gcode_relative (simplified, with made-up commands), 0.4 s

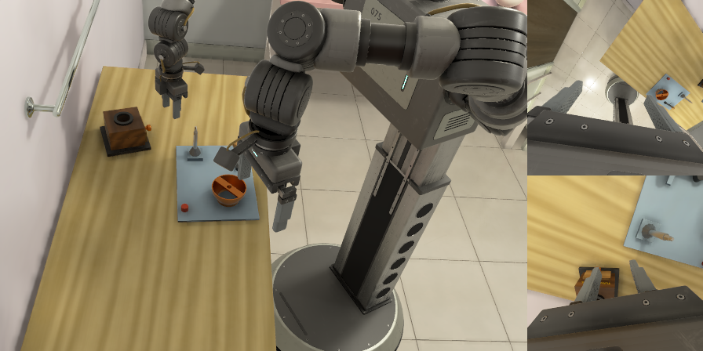R 444 -477 140, 0 -1 -100, -13 99 -1, 51. L 581 252 554, 0 0 -100, 0 -100 0, 110. Base. Camera 921 727 1194, -41 -57 -71, -87 48 11

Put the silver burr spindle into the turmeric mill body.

T1 G91 G1 X-31.1 Y66.3 Z16.8 A0.0 B-0.1 C11.3 S34.0
